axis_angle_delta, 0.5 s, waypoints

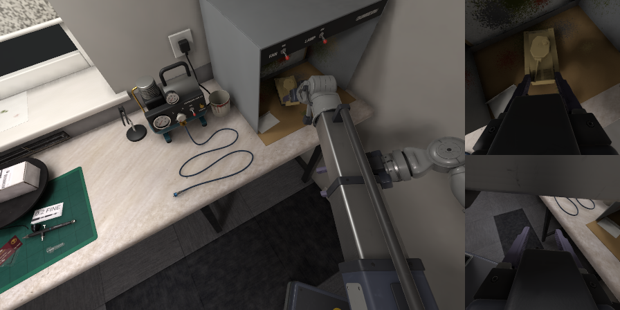R 485 304 121, -21 82 -54, 97 25 0, 54. L 822 423 68, 60 25 -76, 39 -92 0, 51. Camera 214 425 646, 47 22 -85, 29 -95 -8

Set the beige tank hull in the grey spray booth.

right position: -0.1 0.0 -2.5; rotation: 0.93 0.33 0.13 0.1
left position: 0.0 0.1 -2.5; rotation: 0.32 -0.90 -0.28 0.1; gripper: 4.4
